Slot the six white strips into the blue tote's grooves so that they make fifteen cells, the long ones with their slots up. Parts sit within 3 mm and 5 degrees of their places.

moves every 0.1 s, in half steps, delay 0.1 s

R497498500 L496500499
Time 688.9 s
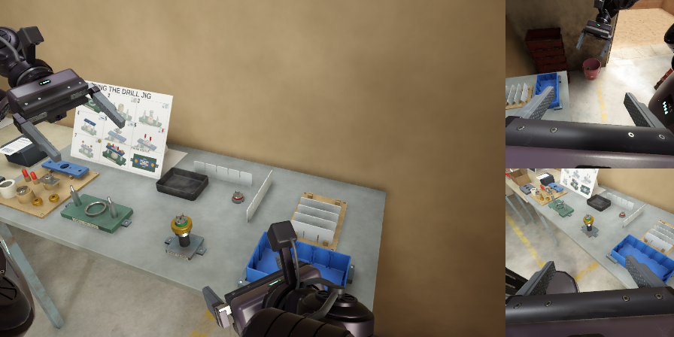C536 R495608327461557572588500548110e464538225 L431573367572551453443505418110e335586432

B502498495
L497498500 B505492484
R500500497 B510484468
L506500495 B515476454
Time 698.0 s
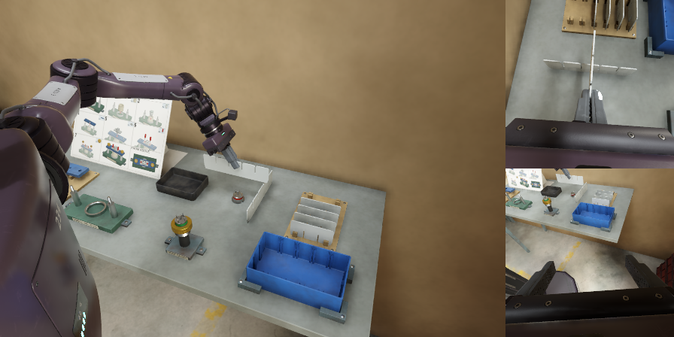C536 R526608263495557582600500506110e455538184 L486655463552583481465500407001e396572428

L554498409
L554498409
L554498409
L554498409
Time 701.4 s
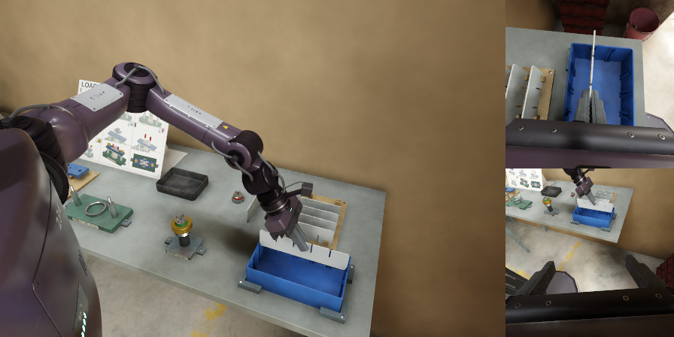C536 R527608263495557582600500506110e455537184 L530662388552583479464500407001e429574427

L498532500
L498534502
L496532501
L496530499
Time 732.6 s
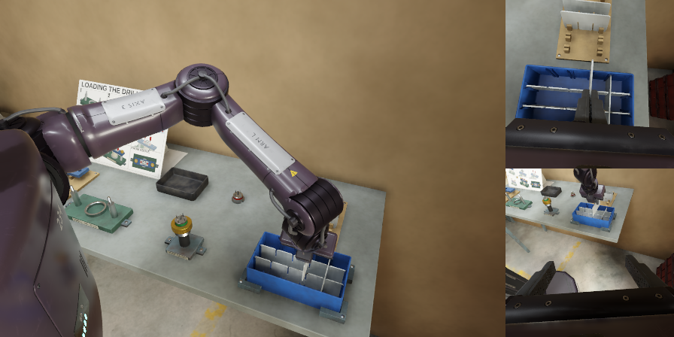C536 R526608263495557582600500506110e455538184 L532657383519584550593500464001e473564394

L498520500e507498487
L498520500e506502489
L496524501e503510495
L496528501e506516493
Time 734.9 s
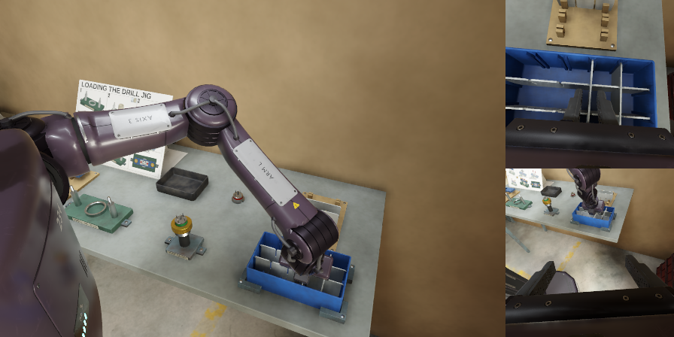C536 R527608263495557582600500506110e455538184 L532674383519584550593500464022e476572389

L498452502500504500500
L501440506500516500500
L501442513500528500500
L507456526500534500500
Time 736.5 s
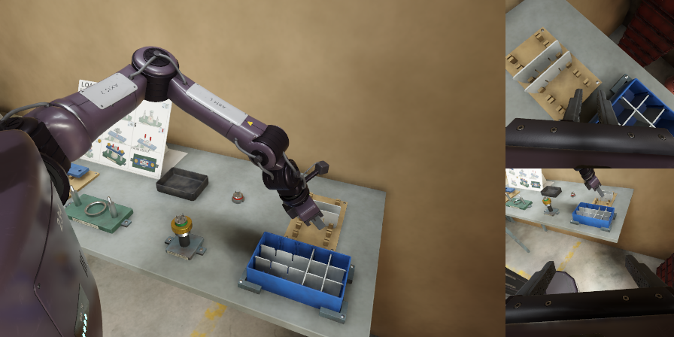C536 R527608263495557582600500506110e455538184 L541659408551584516529500404022e444564421

L507500536500534500500e481516510
L506502538500534500500
L508498538500536498500
L508498540500536500500
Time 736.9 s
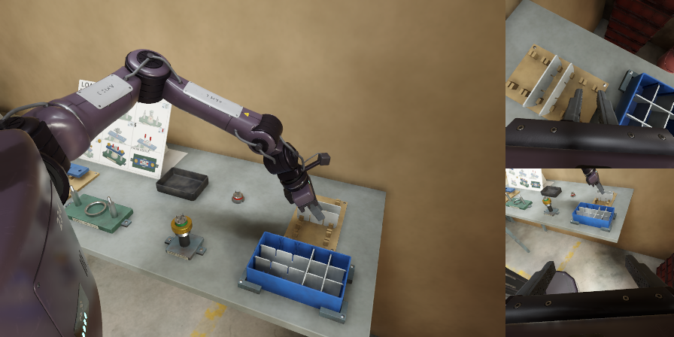C536 R526608263495557582600500506110e455538184 L543659416553585501502500400022e439566423

L508498542500536500500
L507498544500536500500e515518495
L507502546500534500500
L506508540500526500500
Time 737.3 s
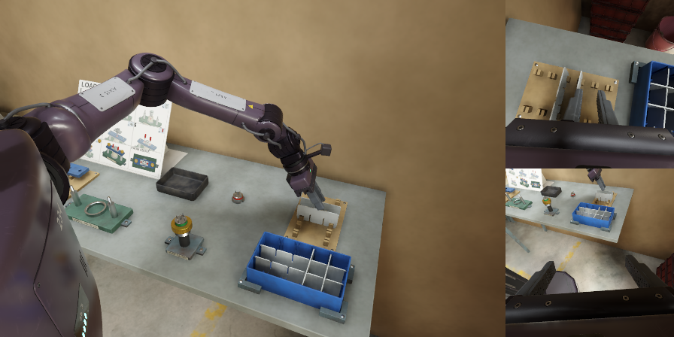C536 R527608263495557582600500506110e455538184 L545659426552585486474500403022e440568423

L506508532500518498500
L503506517
hold
L496496499500500500500
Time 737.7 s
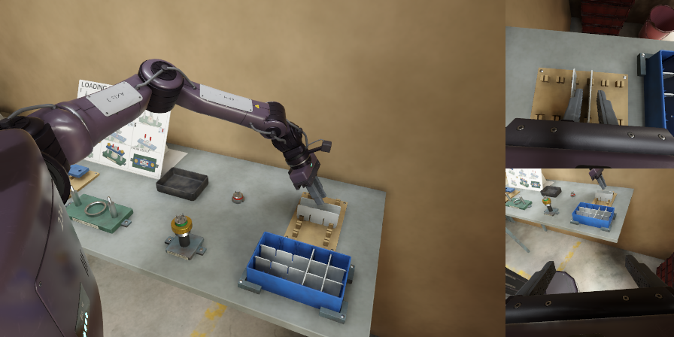C536 R527608263495557582600500506110e455538184 L547661432550584480463500407022e444571421

hold
hold
hold
L498500500
L498500500
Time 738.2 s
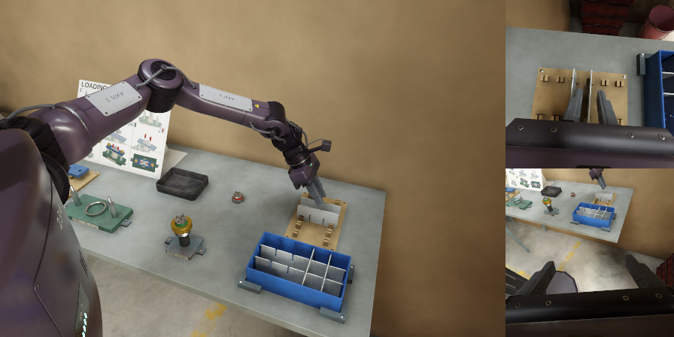C536 R526608263495557582600500506110e455538184 L547661432550584480463500407022e445570421

L498502498
L498500498
hold
hold
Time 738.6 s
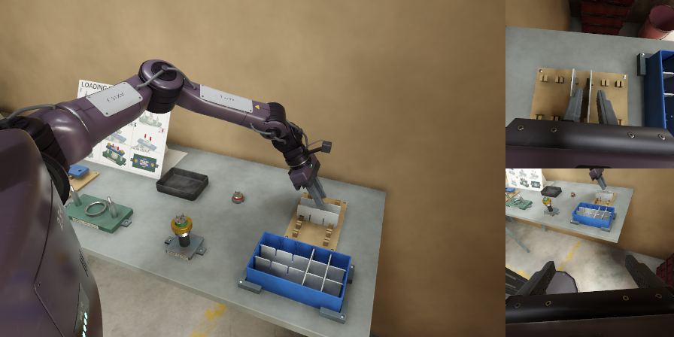C536 R526608263495557582600500506110e455538184 L547661432550584480463500407022e445571421

hold
L496516499
L495534497
L495544497
L498542500
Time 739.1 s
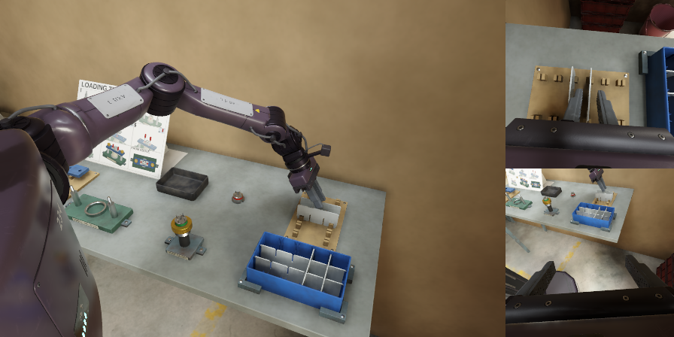C536 R526608263495557582600500506110e455538184 L547665431550584480463500407022e446573420

L498534500
L496524499
L496512499
hold
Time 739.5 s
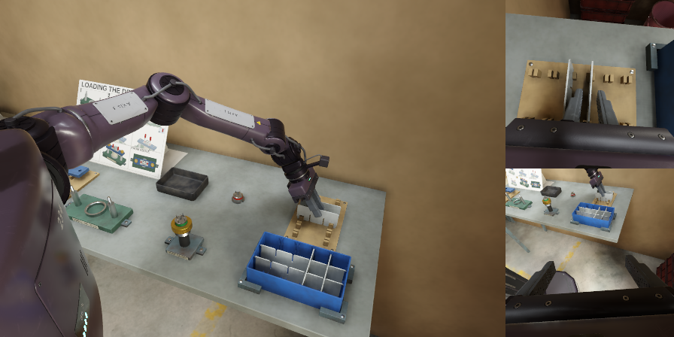C536 R527608263495557582600500506110e455538184 L546673431550584480463500407022e447578419

hold
L496498499500498500478
hold
hold
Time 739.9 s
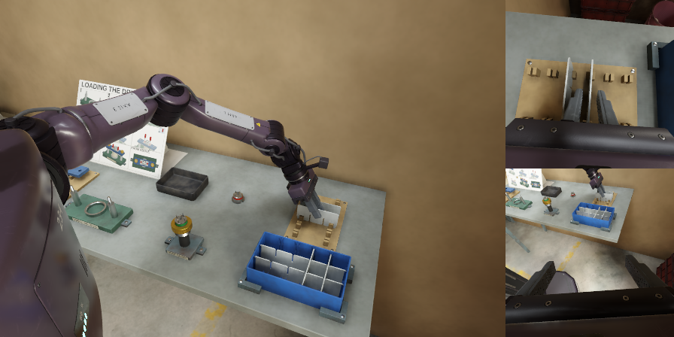C536 R526608263495557582600500506110e455538184 L546674431550584481464500407022e447578419

hold
hold
hold
hold
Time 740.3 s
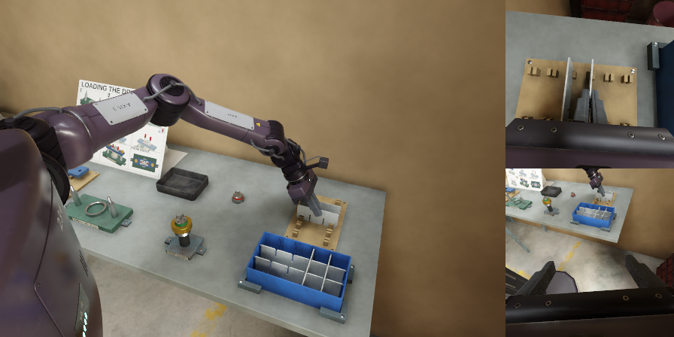C536 R527608263495557582600500506110e455538184 L546674431550584481464500407002e447578419

hold
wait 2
L498496500
hold
hold
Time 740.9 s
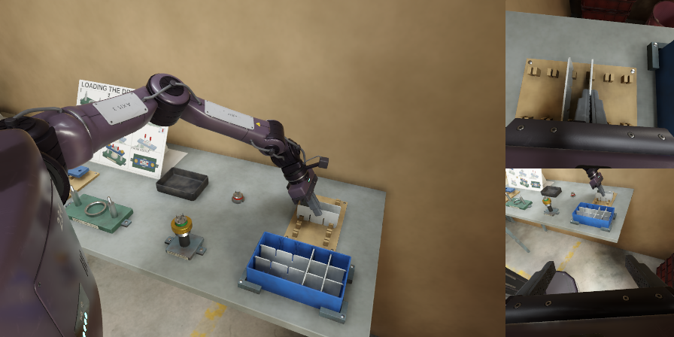C536 R526608263495557582600500506110e455538184 L546673431550584481464500407001e447578419

hold
L498476500
L498450500
L496434501500496500500
L496432499500490500500
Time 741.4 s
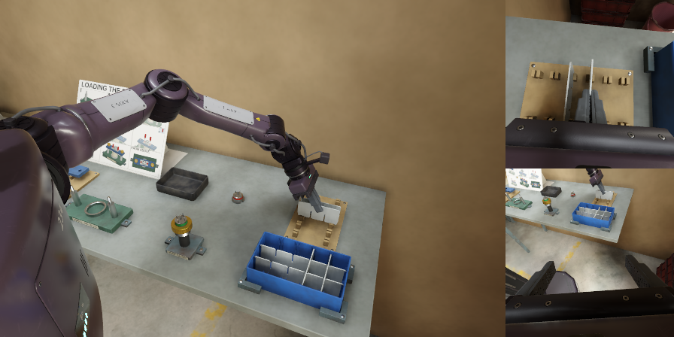C536 R527608263495557582600500506110e455538184 L547668431550584480464500407001e446575420

L492442488500480500500
L486456477500472500500
L482472470500466500500
L483484466500466500500
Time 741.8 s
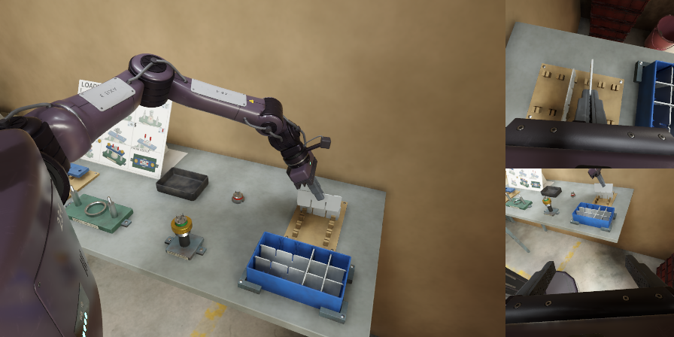C536 R526608263495557582600500506110e455538184 L545656429552584488478500402001e439568423

L481494463500466500500
L481498465500466500500
L480500467500466500500
L482498468500466500500e505494497
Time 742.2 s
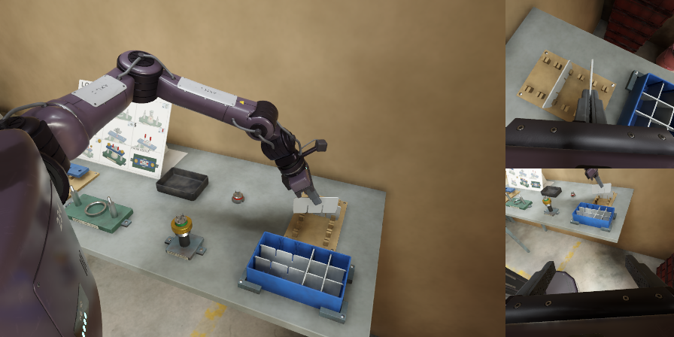C536 R526608263495557582600500506110e455538184 L541654421554584503505500400001e434567425

L480498469500466500500e515496495
L480498469500466500500e518498493
L482500470500466500500
L482500470500466500500
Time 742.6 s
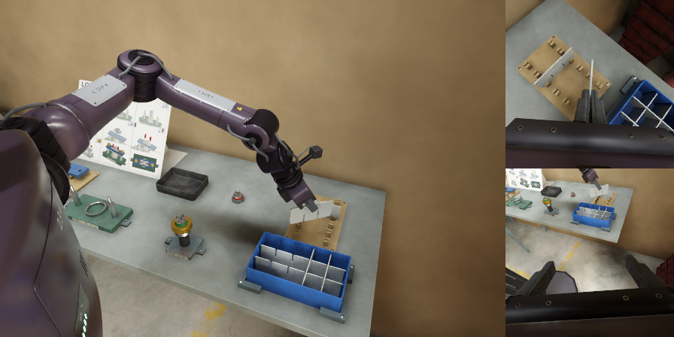C536 R527608263495557582600500506110e455538184 L537654414551584517531500405001e435566425

L480500467500466502500
L480500469500466502500
L480500469500466500500
L478498469500466500500
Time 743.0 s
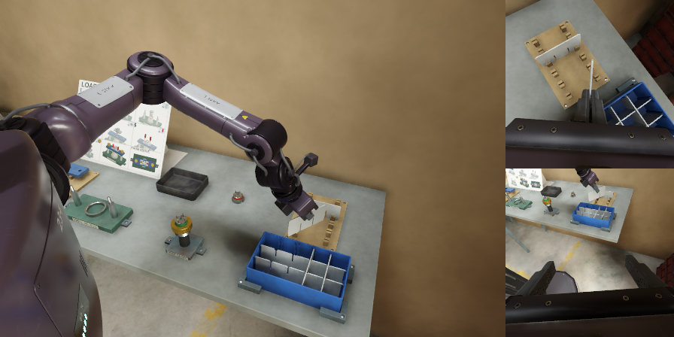C536 R527608263495557582600500506110e455538184 L534654407545585529555500416001e442567422

L476498466500464500500
L477500465500464500500e552496466
L477500463500466500500e555488460
L477498463500466500500e556484455
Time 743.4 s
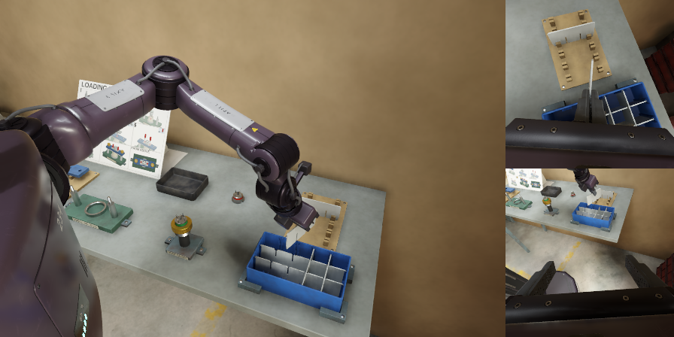C536 R527608263495557582600500506110e455538184 L529654400536584540575500434001e452567416

L474500460500464500500e555484450
L472502459500466500500e554484446
L477512465500474500500e545490452
L481518474500482500500e532494462
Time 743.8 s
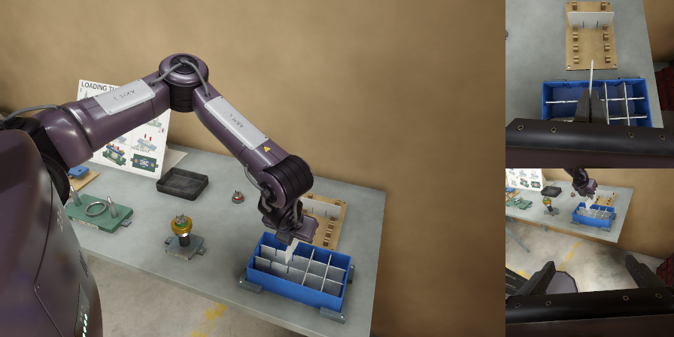C536 R527608263495557582600500506110e455538184 L524654391524584548590500456001e463563406

L488512487500490502500e519494475
hold
hold
hold
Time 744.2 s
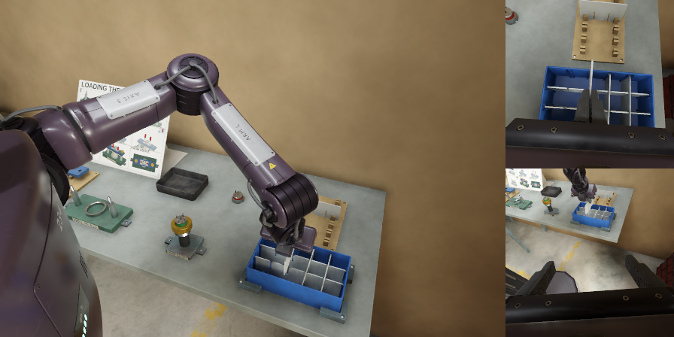C536 R527608263495557582600500506110e455538184 L522657387519584550593500464001e468562401

hold
hold
L496506499
L496514499e508500489
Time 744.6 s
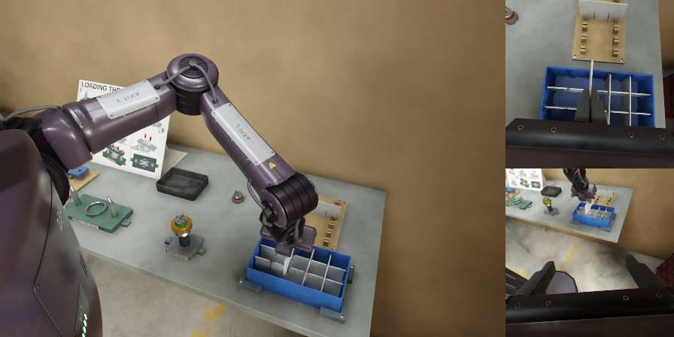C536 R527608263495557582600500506110e455538184 L522657387519584550593500463001e468562401

L496520501500500498500e509496488
L498520502e509498488
L498524502e511498484
L498528502
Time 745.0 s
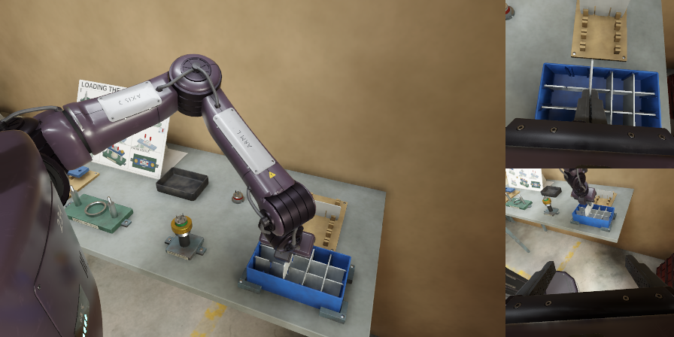C536 R527608263495557582600500506110e455538184 L522662387520584550593500463001e469561399

L498532500
L496536499
L498534502
L498530502
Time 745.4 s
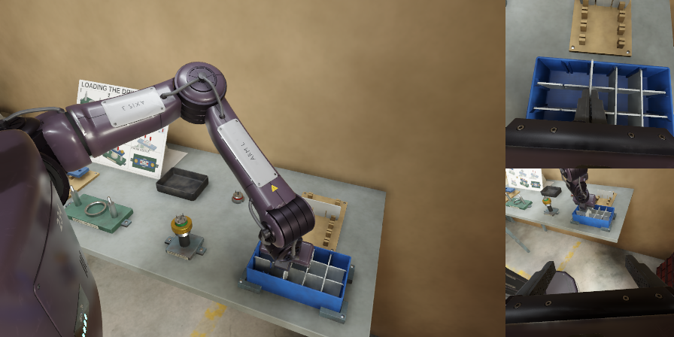C536 R527608263495557582600500506110e455538184 L522669387520584550593500464001e471564397

L498524500
L496518499
L496510501
hold
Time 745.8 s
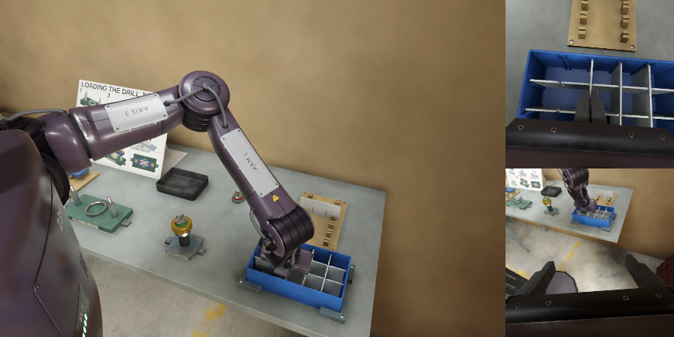C536 R527608263495557582600500506110e455538184 L522674387520584550593500463001e472568396

hold
L498498502500500500521
L498496502
hold
hold
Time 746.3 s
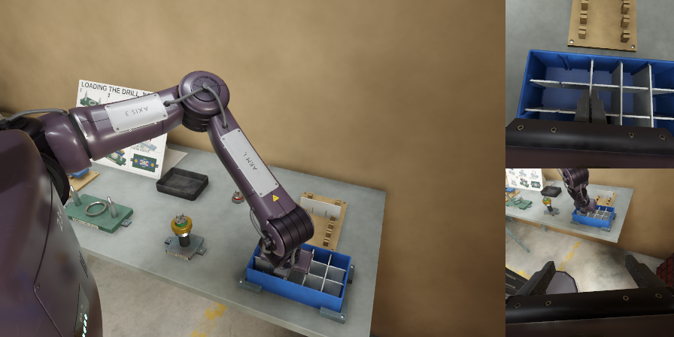C536 R527608263495557582600500506110e455538184 L522674387520584550593500463001e472568396

hold
hold
hold
hold
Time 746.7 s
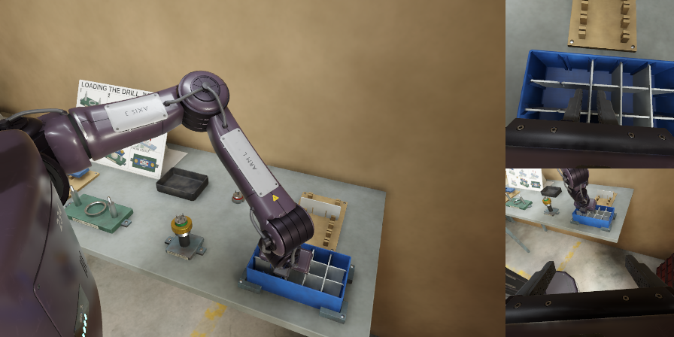C536 R527608263495557582600500506110e455538184 L522674387520584550593500463022e472568396

hold
L498476502
L498450502500502500500
L503438507500514500500
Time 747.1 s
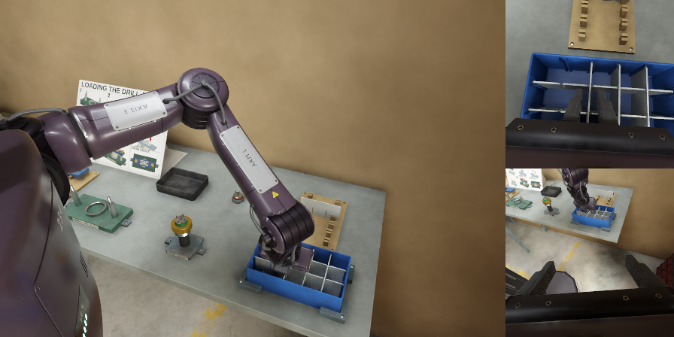C536 R527608263495557582600500506110e455538184 L522671387520584550593500463022e471567396

L507438516500528500500e467450532
L514456531500534500500e459458539
L520476543500536500500e451484549
L523488548498536500500e448508555
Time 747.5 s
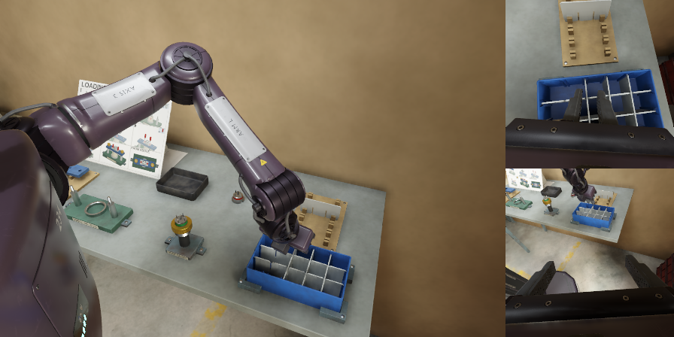C536 R526608263495557582600500506110e455538184 L525659392530584545583500444022e465557403

L523496546498534500500e446516552
L522498543500536500500e445520548
L520500541500536500500e446522542
L520498541500536498500e450522537
